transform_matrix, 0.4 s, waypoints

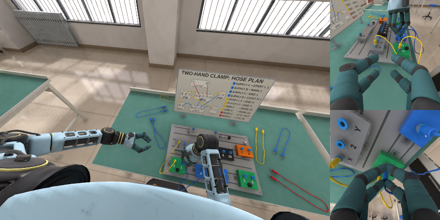R 289 -77 98, -15 24 -96, -86 -51 0, 0, tips 19 -3 132, 19 8 134, -19 7 132, -19 -8 132. L 322 152 137, 13 -90 -42, -99 -14 0, 22, tips 19 19 132, 19 -20 131, -19 -19 131, -19 19 131. Base. Camera 124 16 766, 58 11 -81, 18 -98 0
right matrix: 0.484 -0.863 -0.145 0.289 -0.829 -0.505 0.241 -0.077 -0.281 0.003 -0.960 0.098; gripper: 0.000; thumb: 0.019 -0.003 0.132; index: 0.019 0.008 0.134; middle: -0.019 0.007 0.132; ring: -0.019 -0.008 0.132
left matrix: 0.059 -0.990 0.127 0.322 -0.419 -0.140 -0.897 0.152 0.906 0.000 -0.423 0.137; gripper: 0.022; thumb: 0.019 0.019 0.132; index: 0.019 -0.020 0.131; middle: -0.019 -0.019 0.131; ring: -0.019 0.019 0.131
base: 0.000 0.000 0.000

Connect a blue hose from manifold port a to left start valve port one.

right matrix: 0.485 -0.863 -0.141 0.289 -0.829 -0.505 0.239 -0.077 -0.278 0.001 -0.961 0.093; thumb: 0.019 0.008 0.127; index: 0.019 -0.011 0.125; middle: -0.019 -0.007 0.126; ring: -0.019 0.008 0.125
left thumb: 0.019 0.020 0.131; index: 0.019 -0.019 0.131; middle: -0.019 -0.020 0.132
